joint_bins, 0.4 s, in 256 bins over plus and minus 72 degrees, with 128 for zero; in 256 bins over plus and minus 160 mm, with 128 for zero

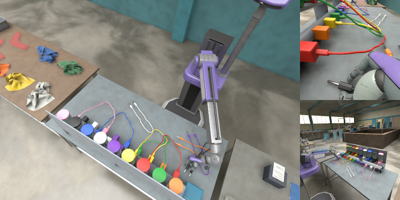R joints -34 73 274 -46 -83 159, 751 276 14, 56 -6 -83, -20 -98 -6, 9, tips 15 28 122, 15 67 123, 7 36 87, -8 32 78, -18 32 70. Torso joints 704. Base. Camera 1183 124 1309, -50 -26 -83, -54 84 6

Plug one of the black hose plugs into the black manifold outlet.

128 128 126 127 129 128 6 128 132 128 128 124 127 128 128 128 128 128 128 128 128 128 128 128 128 128
